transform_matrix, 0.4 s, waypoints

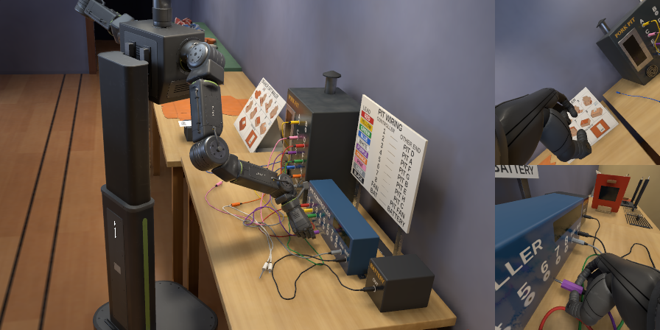R 241 -584 37, 51 -18 -84, -50 -86 -12, 3, tips 15 27 90, 16 47 92, 6 38 52, -8 36 47, -19 35 42. L 400 298 353, 29 -17 -94, -82 47 -34, 13, tips 14 -22 90, 14 -58 92, 5 -37 62, -8 -34 55, -18 -33 50. Base. Camera -1005 -1518 994, 64 65 -42, 73 -68 5
right matrix: 0.701 -0.499 0.510 0.241 -0.481 -0.858 -0.178 -0.584 0.527 -0.121 -0.841 0.037; gripper: 0.003; thumb: 0.015 0.027 0.090; index: 0.016 0.047 0.092; middle: 0.006 0.038 0.052; ring: -0.008 0.036 0.047; little: -0.019 0.035 0.042
left matrix: -0.501 -0.815 0.291 0.400 -0.865 0.472 -0.170 0.298 0.001 -0.337 -0.942 0.353; gripper: 0.013; thumb: 0.014 -0.022 0.090; index: 0.014 -0.058 0.092; middle: 0.005 -0.037 0.062; ring: -0.008 -0.034 0.055; little: -0.018 -0.033 0.050
base: 0.000 0.000 0.000

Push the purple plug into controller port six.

right matrix: 0.730 -0.507 0.459 0.247 -0.498 -0.854 -0.150 -0.591 0.468 -0.119 -0.876 0.036; gripper: 0.000; thumb: 0.016 0.036 0.086; index: 0.017 0.040 0.088; ring: -0.009 0.036 0.046; little: -0.018 0.035 0.042
left matrix: -0.501 -0.815 0.291 0.400 -0.865 0.471 -0.171 0.298 0.002 -0.337 -0.941 0.353; thumb: 0.014 -0.021 0.090; middle: 0.005 -0.036 0.062
